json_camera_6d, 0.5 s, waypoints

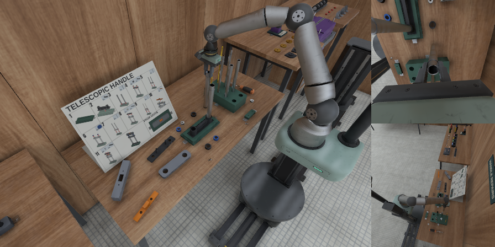R 124 -270 1197, 0 67 74, -72 -51 47, 25. Base. Camera 1633, 0 -67 -74
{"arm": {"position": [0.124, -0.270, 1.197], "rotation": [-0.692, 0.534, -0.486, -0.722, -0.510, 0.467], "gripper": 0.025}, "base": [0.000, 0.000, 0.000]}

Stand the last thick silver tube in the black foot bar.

{"arm": {"position": [0.120, -0.279, 1.174], "rotation": [-0.692, 0.530, -0.491, -0.722, -0.513, 0.465], "gripper": 0.014}, "base": [0.000, 0.000, 0.000]}
